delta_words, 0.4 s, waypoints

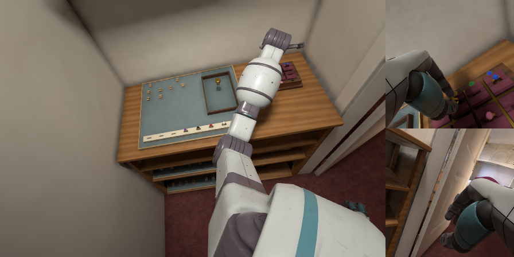R 462 980 150, 18 82 54, 57 -53 62, 30, tips 21 33 154, 30 83 155, 6 83 154. L 240 716 789, 1 100 5, 5 5 -100, 0, tips 22 -43 153, 24 -70 155, 9 -56 79. Base. Camera 1604, -15 83 53, 98 18 0

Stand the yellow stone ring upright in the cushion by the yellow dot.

R right 0t500500500i500500500m500500500 L left 1 down 6 away 1 tipnear 1 tipright 1t501493498i501506498m500500500 B500500500
